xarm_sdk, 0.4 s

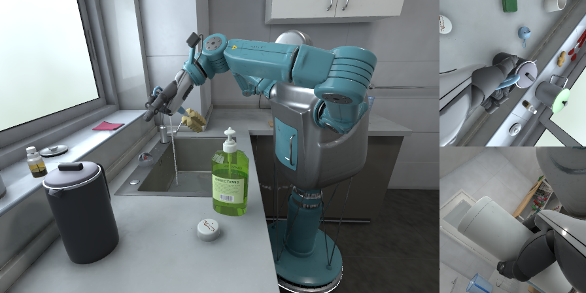R -83 -529 485, -99 -15 6, -15 99 -3, 39, tips 15 21 123, 21 76 125, 4 73 124. L 704 272 597, 98 -19 1, -7 -32 95, 0, tips 65 -96 79, 23 -44 60, 5 -43 55. Base. Camera 624 828 695, -19 -90 -39, -98 22 -1
right.set_servo_cartesian([-83.1, -529.1, 485.0, -26.6, -86.4, 35.2])
right.set_gripper_position(341)
right.move_thumb(15.4, 21.2, 123.1)
right.move_index(20.6, 76.2, 124.5)
right.move_middle(4.0, 73.4, 124.1)
left.set_servo_cartesian([704.4, 272.3, 597.4, 89.7, -18.8, 79.1])
left.set_gripper_position(0)
left.move_thumb(64.8, -96.0, 79.4)
left.move_index(22.9, -44.4, 59.8)
left.move_middle(4.6, -43.4, 55.4)
base.move(0.0, 0.0, 0.0)

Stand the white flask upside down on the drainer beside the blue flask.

right.set_servo_cartesian([-82.6, -528.1, 445.5, -27.0, -86.5, 35.6])
right.set_gripper_position(207)
right.move_thumb(19.4, 57.2, 111.1)
right.move_index(20.0, 49.2, 118.5)
right.move_middle(4.3, 59.7, 118.6)
left.set_servo_cartesian([704.3, 272.4, 597.1, 89.8, -18.6, 79.1])
left.move_thumb(63.7, -95.9, 79.3)
left.move_index(23.5, -47.4, 54.9)
left.move_middle(5.6, -48.4, 51.4)
